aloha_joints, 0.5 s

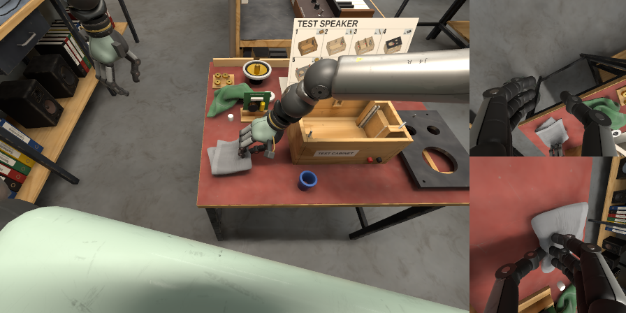R joints 101 19 -116 101 -41 13 72, 486 58 863, -8 43 -90, -20 88 44, 3, tips 0 -12 144, 23 15 146, 0 8 147, -23 12 146. L joints 128 53 -132 86 -82 22 -85, 548 448 999, 0 1 -100, 94 -35 -1, 40, tips 0 30 145, 23 -28 146, 0 -28 146, -23 -28 147. Torso joints 691. Base. Camera 123 17 1403, 52 12 -85, 23 -97 0
[2.242, 0.922, -2.307, 1.494, -1.436, 0.387, -1.477, 0.32, 0.000, 0.030, 0.145, 0.023, -0.028, 0.146, 0.000, -0.028, 0.146, -0.023, -0.028, 0.147, 1.759, 0.329, -2.026, 1.763, -0.712, 0.232, 1.264, 0.02, 0.000, -0.012, 0.144, 0.023, 0.015, 0.146, 0.000, 0.008, 0.147, -0.023, 0.012, 0.146, 0.691, 0.000, 0.000, 0.000]

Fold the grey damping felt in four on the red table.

[2.242, 0.922, -2.307, 1.494, -1.435, 0.387, -1.477, 0.32, 0.000, 0.030, 0.145, 0.023, -0.028, 0.146, 0.000, -0.028, 0.146, -0.023, -0.028, 0.146, 1.943, 0.193, -1.960, 1.740, -0.886, 0.362, 1.230, 0.00, 0.000, -0.009, 0.142, 0.023, 0.011, 0.146, 0.000, 0.003, 0.145, -0.023, 0.012, 0.146, 0.691, 0.000, 0.000, -0.001]
